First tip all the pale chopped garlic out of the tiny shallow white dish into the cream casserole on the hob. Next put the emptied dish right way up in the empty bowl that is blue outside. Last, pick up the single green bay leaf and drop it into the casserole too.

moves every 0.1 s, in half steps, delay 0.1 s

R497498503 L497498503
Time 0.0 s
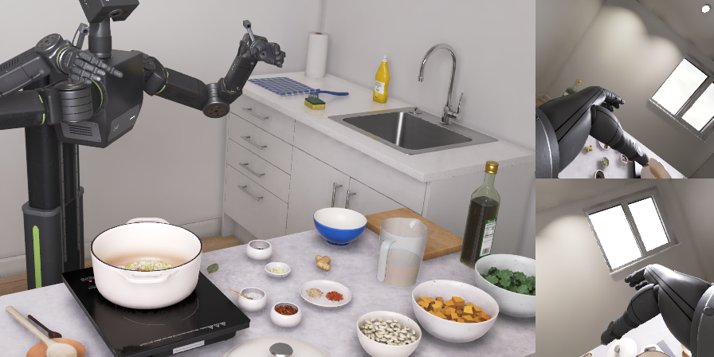C521 R423591627593526475484467407081t513490603i518589604m503590605r489590602l476588586e324630656 L502604758465509407408517536080t513510603i518411604m503411605r489410602l476412586e466662845

hold
Ri501500500r500491501l500498501
Rm501500500r500464495l502480506
Ri502500500m502500500r502447473l505455497
Rr502458456l506449473
Rr502481463l503469461
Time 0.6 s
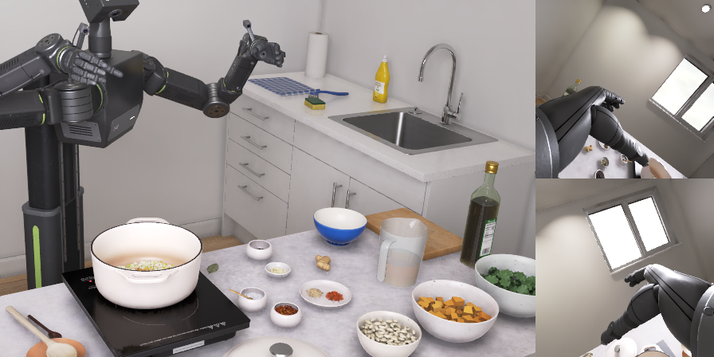C521 R423591628593526475484467407081t513490603i519589604m504590605r489552595l479564591e324630656 L502604758465509407408517536080t513510603i518411604m503411605r489410602l476412586e466662845

Rl501491472
Rl500500487
Rr500501496l501500495
R500500503500498500500
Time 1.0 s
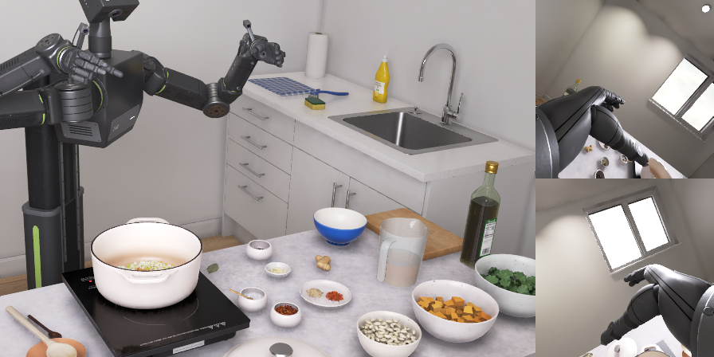C521 R423591628593526475484467407081t513489603i520589604m505590605r491533558l482532553e324630656 L502604758465509407408517536080t513510603i518411604m503411605r489410602l476412586e466662845

R512504508504492499500r500500498
R536510516513480499500
R563518532523464498500e527490473 L499500501
R590526549536448498500e533486465
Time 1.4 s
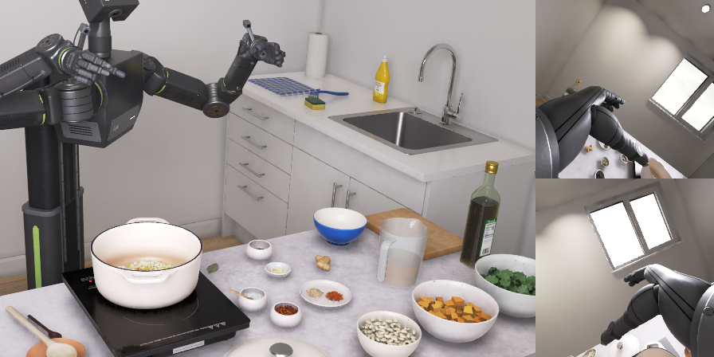C521 R426592629594526480488469406081t513489603i520589604m505590605r492533556l482532550e325630654 L502604758465509407408517536080t513510603i518411604m503411605r489410602l476412586e466662845

R608530567548434494500e545484457
R621528587563422489500e565486447
R626520604580414484500e577486442
R626508613597410480500e595490438
